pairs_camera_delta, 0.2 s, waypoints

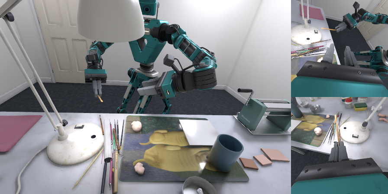R -212 -16 583, 27 86 -43, -90 6 -44, 5. L -6 -33 488, -85 11 52, 35 -63 70, 35. Camera 394, 8 -87 -49

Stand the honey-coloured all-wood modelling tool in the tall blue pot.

R: position x=+25 y=-5 z=+0 rotation rx=-3.4 ry=-7.6 rz=-3.4 grip=+1 | L: position x=+0 y=-1 z=+0 rotation rx=-0.5 ry=+1.5 rz=+2.0
